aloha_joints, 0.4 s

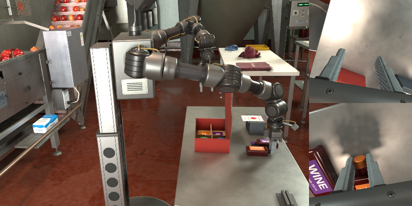R joints 80 3 -126 29 -61 25 -45, 671 -224 22, 1 0 -100, -16 -99 -1, 21. L joints 107 35 -115 124 -70 4 90, 441 235 191, 0 -1 -100, 100 5 0, 55. Torso joints 804. Base. Camera 148 -1401 705, -1 94 -34, 100 0 -4
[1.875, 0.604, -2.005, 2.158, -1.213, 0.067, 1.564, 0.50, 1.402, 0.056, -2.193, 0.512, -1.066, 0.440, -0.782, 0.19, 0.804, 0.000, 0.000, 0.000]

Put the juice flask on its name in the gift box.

[1.876, 0.601, -2.004, 2.161, -1.214, 0.068, 1.571, 0.50, 1.489, 0.281, -1.985, 0.929, -1.137, 0.191, -0.655, 0.00, 0.804, 0.000, 0.000, 0.000]
